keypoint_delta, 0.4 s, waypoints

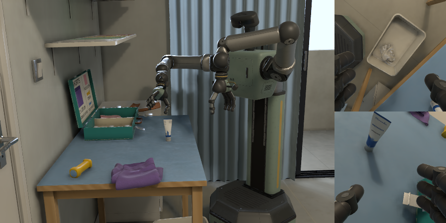R -59 439 1853, -8 57 -82, -84 -49 -25, 68, tips 0 -43 145, 23 42 147, 0 42 146, -23 42 146. L 245 401 1636, -1 100 -1, -80 -1 -59, 89, tips 0 54 145, 23 -53 147, 0 -52 147, -23 -53 147. Base. Camera 1352, -1 24 97, 100 3 0

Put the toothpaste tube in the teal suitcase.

R524562474532418453499467489t500499500i500501500m500502500r500501500 L500500500497500497504500502t500500500i500501499m500500500r500500500
